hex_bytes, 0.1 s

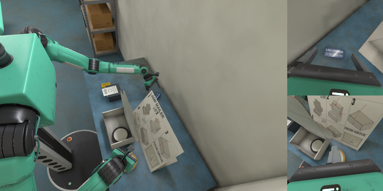R -4 799 222, 35 74 57, 84 1 -53, 0. L 174 958 750, 54 76 -35, -54 0 -84, 110. Base. Camera 1039, 6 81 59, 100 -8 0

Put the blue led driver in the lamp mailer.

800800800800800800FFF8037FC7FF800800800000800800800
